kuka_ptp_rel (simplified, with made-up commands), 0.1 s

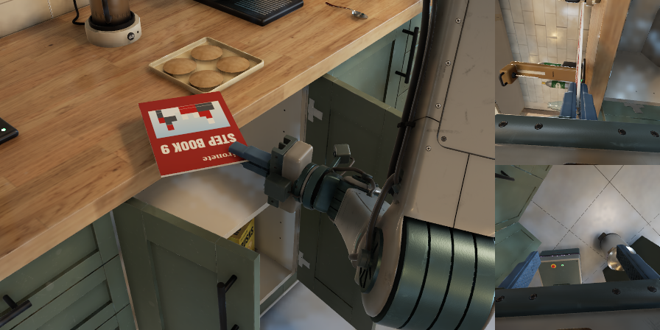R joints 47 0 66 0 -112 0, 724 -239 544, 0 0 -100, 0 -100 0, 110. L joints -44 16 104 -97 -65 36, 231 503 420, 58 81 6, 4 4 -100, 3. Torso joints 924. Camera -498 515 983, 78 -3 -63, -5 -100 -1

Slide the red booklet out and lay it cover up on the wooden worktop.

L: PTP_REL {A1 1.40, A2 1.95, A3 -1.17, A4 3.29, A5 -0.38, A6 -0.97}
L: GRIP(0.0)
